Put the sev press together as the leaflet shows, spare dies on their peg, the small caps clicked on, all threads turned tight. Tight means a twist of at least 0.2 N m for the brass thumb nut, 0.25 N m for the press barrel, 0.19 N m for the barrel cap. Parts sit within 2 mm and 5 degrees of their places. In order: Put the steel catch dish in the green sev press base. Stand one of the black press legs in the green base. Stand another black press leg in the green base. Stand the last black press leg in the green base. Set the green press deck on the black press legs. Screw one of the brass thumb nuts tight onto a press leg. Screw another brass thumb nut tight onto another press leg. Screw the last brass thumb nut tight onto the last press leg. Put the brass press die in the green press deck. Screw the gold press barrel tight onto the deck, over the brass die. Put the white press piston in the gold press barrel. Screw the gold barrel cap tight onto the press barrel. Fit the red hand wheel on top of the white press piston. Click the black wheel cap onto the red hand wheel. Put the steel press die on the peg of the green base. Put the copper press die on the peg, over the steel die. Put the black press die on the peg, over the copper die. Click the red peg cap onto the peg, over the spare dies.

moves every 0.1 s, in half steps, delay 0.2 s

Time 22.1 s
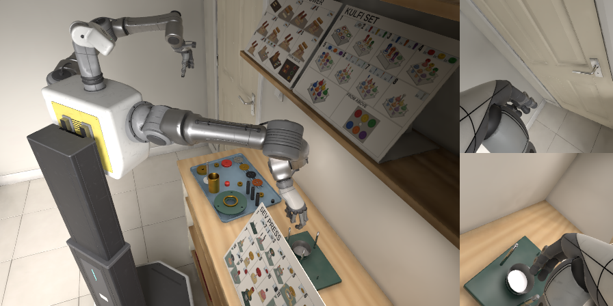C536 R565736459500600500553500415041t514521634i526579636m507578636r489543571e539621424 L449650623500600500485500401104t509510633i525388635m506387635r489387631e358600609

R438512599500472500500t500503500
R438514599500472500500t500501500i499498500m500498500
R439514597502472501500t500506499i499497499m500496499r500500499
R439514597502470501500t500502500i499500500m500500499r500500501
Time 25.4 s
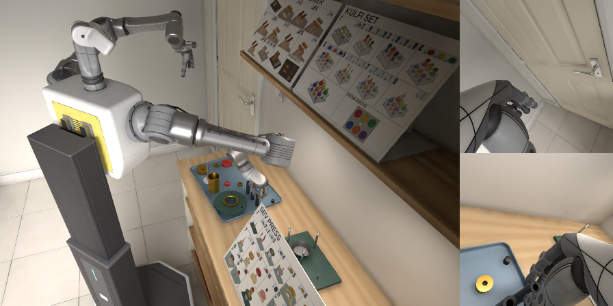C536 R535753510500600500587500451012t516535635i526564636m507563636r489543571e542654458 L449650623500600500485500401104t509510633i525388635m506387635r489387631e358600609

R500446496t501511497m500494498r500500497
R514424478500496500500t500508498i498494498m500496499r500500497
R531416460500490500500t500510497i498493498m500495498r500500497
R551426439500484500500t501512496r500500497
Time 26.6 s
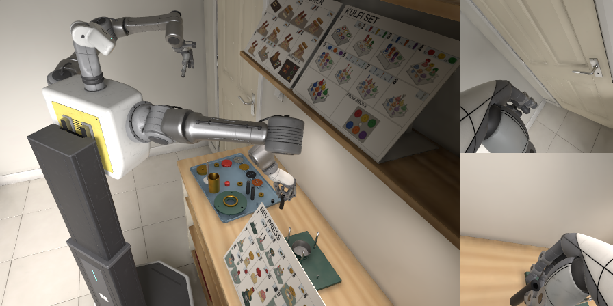C536 R561729481500600499597500475009t516537634i526563636m507562636r489545561e539618426 L449650623500600500485500401104t509510633i525388635m506387635r489387631e358600609

R573478410501478498500t501513496
R572478412503480499500t501513496
R569480417502480501500t500513496
R557482431500484500500t500513496
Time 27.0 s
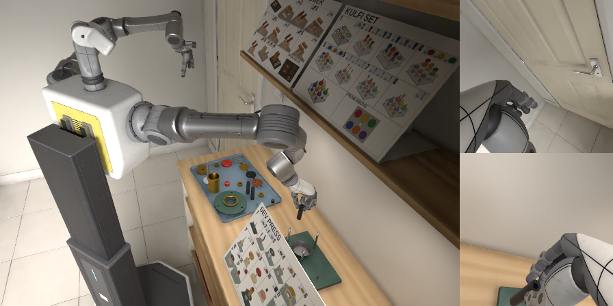C536 R576725463500600499600500490009t516537634i526563636m507562636r488546560e532605416 L449650623500600500485500401104t509510633i525388635m506387635r489387631e358600609

R543484448501488498500t500513496
R522490471501494498500t500513496
Rt500513496
Rt500513496
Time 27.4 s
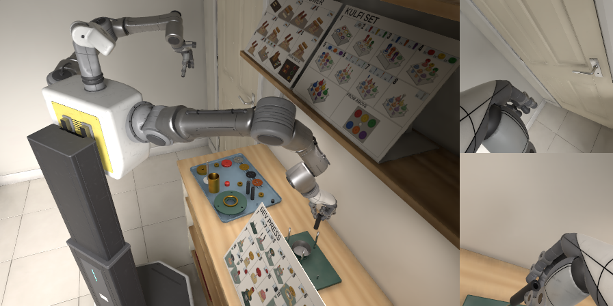C536 R589722449499600500600501502009t516537634i526563636m507562636r488546560e529600413 L449650623500600500485500401104t509510633i525388635m506387635r489387631e358600609

R496498500t500513496
Rt500513496
Rt500513496
Rt500513496
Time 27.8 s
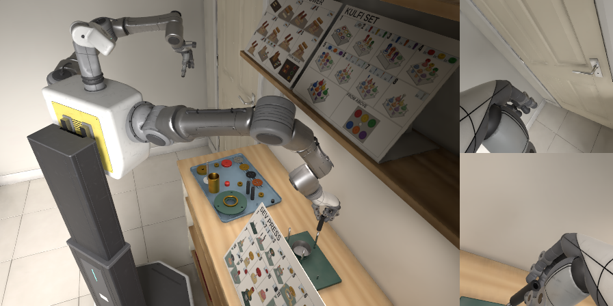C536 R590722448500600500600500503009t516537634i526563636m507562636r488546560e529600413 L449650623500600500485500401104t509510633i525388635m506387635r489387631e358600609

R494500499t500513496
Rt500513496
Rt500513496
Rt500513496
Rt500513496
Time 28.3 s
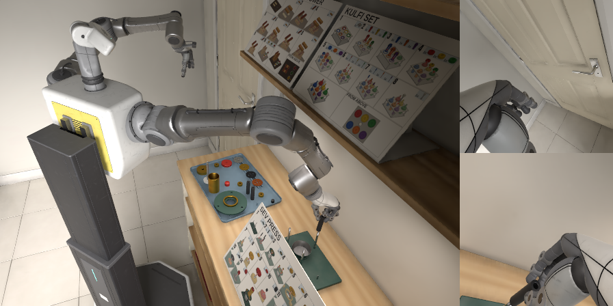C536 R590722448500600500600500503009t516537634i526563636m507562636r488546560e529600413 L449650623500600500485500401104t509510633i525388635m506387635r489387631e358600609

R495500497499500497500t500513496
R493506496499500493500t500513496
R492512498499500493500t500513496i498491497
R494516499500500496500t500513496
R496524498t500513496
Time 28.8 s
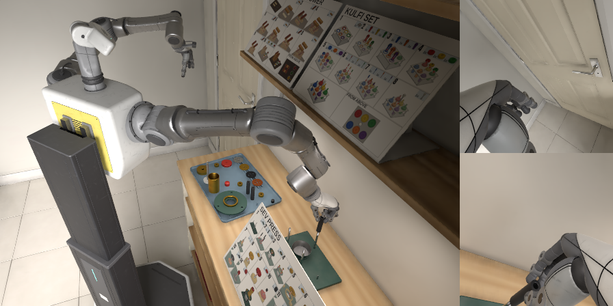C536 R589723447502600500600498503009t516537634i526563636m507562636r488546560e529600413 L449650623500600500485500401104t509510633i525388635m506387635r489387631e358600609

R496536498t500513496
R496552500t500513496
R496570498t500513496
R498578499t500513496
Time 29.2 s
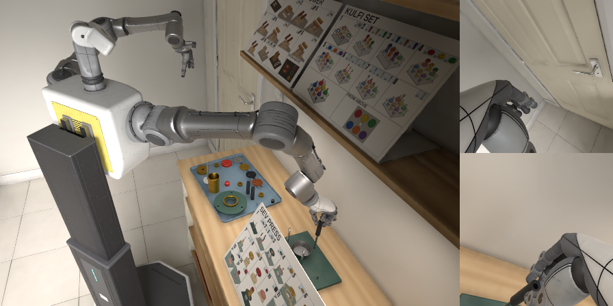C536 R589730447503600500600497503009t516537634i526563636m507562635r488546560e531604414 L449650623500600500485500401104t509510633i525388635m506387635r489387631e358600609

R496574498t500513496e526568528
R496560498t500513496
R496540500t500513496
R496522500t500513496
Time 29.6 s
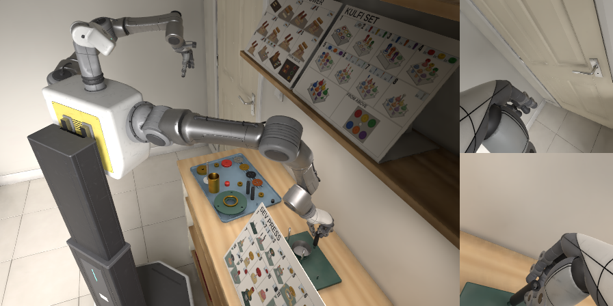C536 R589746447503600500600497503009t516537634i526563636m507562635r488546560e536616418 L449650623500600500485500401104t509510633i525388635m506387635r489387631e358600609

Rt500513496
Rt499513496
Rt499513496
Rt499513496
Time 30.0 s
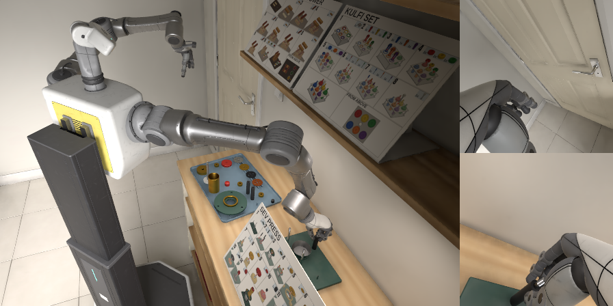C536 R589750447503600500600497503009t516537634i526563636m507562636r488546560e537621420 L449650623500600500485500401104t509510633i525388635m506387635r489387631e358600609

Rt499513496
Rt499513496
R498496499t499513496
Rt499513496
Rt499513496
Rt499513496
Rt499513496
Rt499510497i499494498m500496498
Rt500503499i500498499m500499499
Rt500499500i500501500m500501500
hold
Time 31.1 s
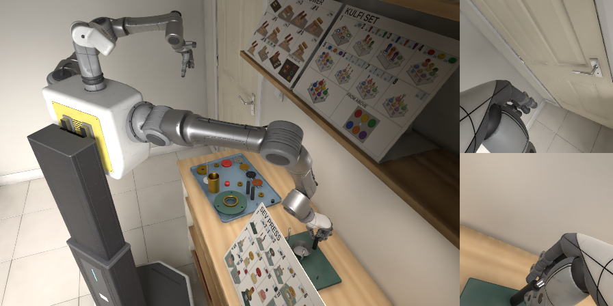C536 R590750447503600500600497503009t516537634i526563636m507562635r488546560e537621420 L449650623500600500485500401104t509510633i525388635m506387635r489387631e358600609

Rt500499500i499501500m500501500
Ri500501500m500501500
Rt500497500i500503500m500503500
Rt499494500i500507500m500509500r500499503
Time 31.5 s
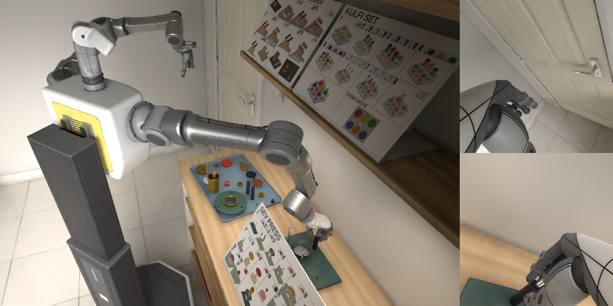C536 R590750447503600500600497503012t516535634i526565636m507563636r488546560e537621420 L449650623500600500485500401104t509510633i525388635m506387635r489387631e358600609

Rt499495500i500506500m500508500r501498506
Rt500498500i500503500m500504500r501497507
Rr501498507
R496494498r500500505
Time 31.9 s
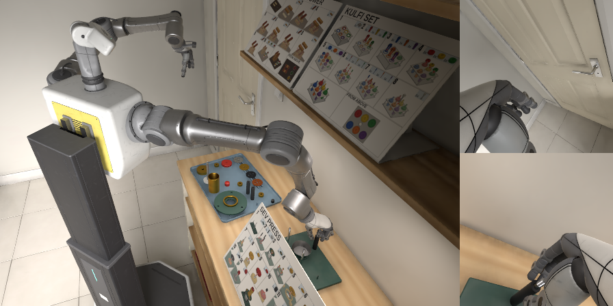C536 R590750447503600500600497503024t515530634i526571636m507571636r489545563e537621420 L449650623500600500485500401104t509510633i525388635m506387635r489387631e358600609

R496488498
R496482500r500500502
R496478500
R498482499
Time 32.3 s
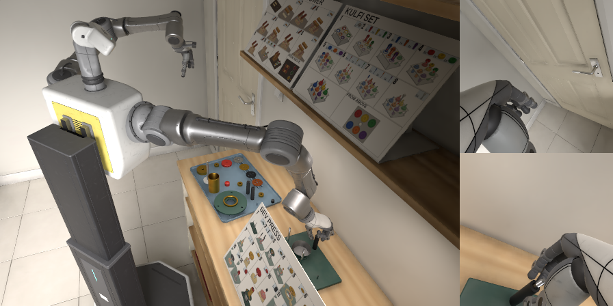C536 R590749447504600500600496503024t515530634i526571636m507571636r489544570e537621420 L449650623500600500485500401104t509510633i525388635m506387635r489387631e358600609

hold
hold
hold
R496472500t500499500i500501500m500501500
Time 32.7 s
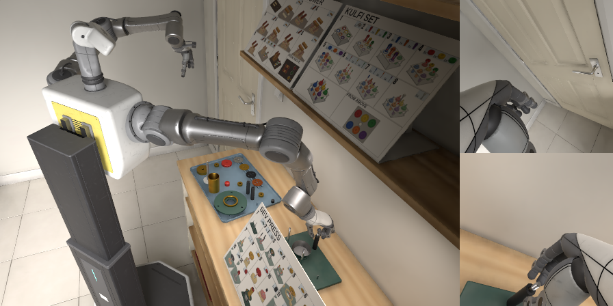C536 R590746447504600500600496503024t515530634i526571636m507571636r490543571e537618419 L449650623500600500485500401104t509510633i525388635m506387635r489387631e358600609

R494446503
R481426519
R461428538500502500500
R445452561500504500500
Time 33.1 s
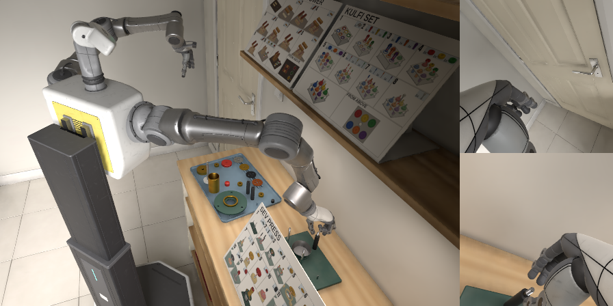C536 R589740448504600500600496503026t515530634i526572636m507572636r490543571e535614418 L450650623500600500485500401104t509510633i525388635m506387635r489387631e358600609

R433482578501506503500
R428504588501506503500
R425514589501506503500
R426518587501506503500
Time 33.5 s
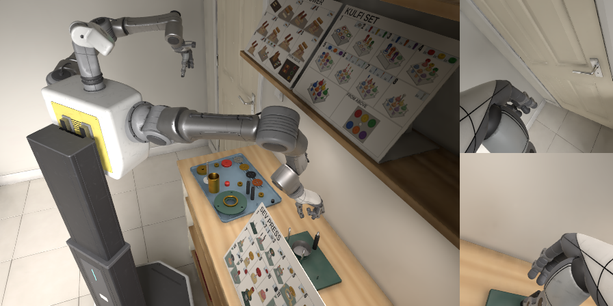C536 R578731461504600500600496500026t515529634i526572636m507572636r490543571e533608417 L449650623500600500485500401104t509510633i525388635m506387635r489387631e358601609

R426516587499506502500
R424516586499506502500
R423516588501506503500e527560560
R426516587501506503500
